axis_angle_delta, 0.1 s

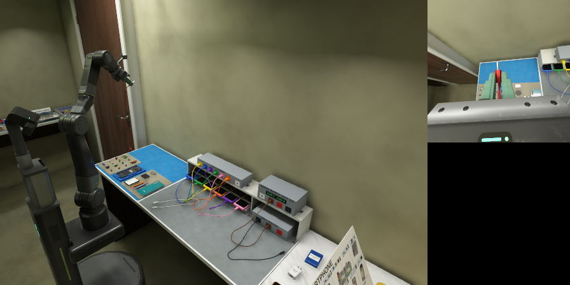R 445 116 660, 68 20 -70, 9 -98 -20, 10. Base. Camera -313 -1320 1013, 65 63 -43, 70 -71 1

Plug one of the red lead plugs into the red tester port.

position: 0.1 0.1 0.0; gripper: 0.0
base: 0.0 0.0 0.0
